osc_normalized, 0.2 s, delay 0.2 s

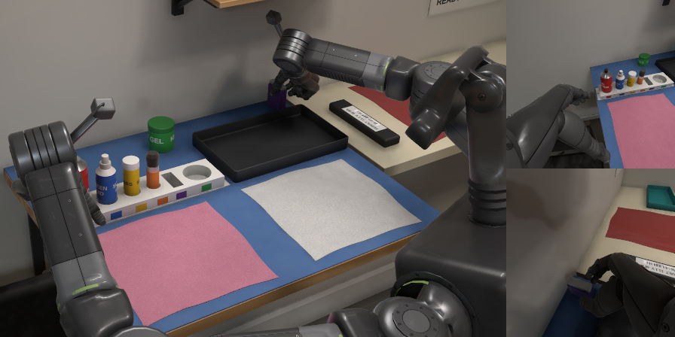R 770 -440 53, 57 -4 -82, -23 -97 -12, 31, tips 15 24 124, 24 70 125, 6 70 125, -10 40 66, -21 39 59. L 602 294 191, -6 -45 -89, -99 12 1, 96, tips 15 12 123, 21 -106 124, 4 -106 125, -13 -107 122, -28 -104 102. Base. Camera -199 911 880, 52 -67 -53, -77 -64 5

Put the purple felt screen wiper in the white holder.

[0.000, 0.000, 0.000, 0.000, 0.000, 0.000, 0.55, 0.000, 0.019, 0.000, 0.000, -0.019, 0.000, 0.000, -0.019, 0.000, 0.000, 0.000, 0.000, 0.000, 0.000, 0.000, 0.000, 0.000, 0.000, 0.000, 0.000, 0.000, -1.00, 0.000, 0.000, 0.000, 0.000, 0.000, 0.000, 0.000, 0.000, 0.000, 0.000, 0.000, 0.000, 0.000, 0.000, 0.000, 0.000, 0.000, 0.000]
